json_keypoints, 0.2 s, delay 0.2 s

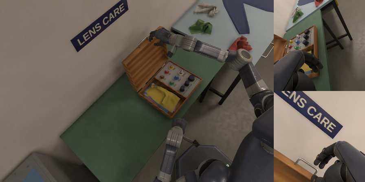R 766 -116 423, 59 10 -80, 79 14 60, 21, tips 15 29 125, 23 65 126, 7 65 126, -10 40 66, -21 39 60. L 325 89 170, 0 -1 -100, -42 91 0, 52, tips 15 -13 125, 24 -80 125, 6 -80 125, -10 -40 66, -21 -39 59. Base. Camera 193 391 1224, 42 -24 -87, -65 -75 -11
{"right": {"points": [694.8, -128.8, 518.6, 749.5, -119.2, 410.3, 781.8, -113.6, 434.8], "thumb": [15.1, 28.9, 124.5], "index": [23.3, 64.9, 125.8], "middle": [6.5, 64.8, 125.5], "ring": [-9.7, 40.0, 65.8], "little": [-21.5, 39.1, 59.5]}, "left": {"points": [325.0, 89.7, 289.5, 309.3, 121.5, 169.4, 339.7, 56.6, 169.7], "thumb": [14.8, -13.4, 124.6], "index": [23.8, -80.2, 125.3], "middle": [6.3, -80.1, 125.1], "ring": [-10.0, -40.2, 66.1], "little": [-21.1, -39.1, 59.3]}, "base": [0.0, 0.0, 0.000]}

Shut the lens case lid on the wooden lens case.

{"right": {"points": [734.1, -121.8, 522.9, 790.8, -113.1, 415.6, 822.6, -108.3, 440.5], "thumb": [15.2, 28.6, 124.5], "index": [23.3, 65.1, 125.9], "middle": [6.5, 65.0, 125.6], "ring": [-9.7, 40.1, 65.4], "little": [-21.1, 39.2, 59.2]}, "left": {"points": [325.0, 89.4, 289.9, 309.3, 121.6, 169.8, 339.8, 56.3, 170.0], "thumb": [14.9, -13.7, 124.5], "index": [23.8, -79.6, 125.3], "middle": [6.3, -79.9, 125.1], "ring": [-10.0, -40.6, 65.9], "little": [-21.6, -39.1, 59.6]}, "base": [0.1, 0.1, 0.000]}
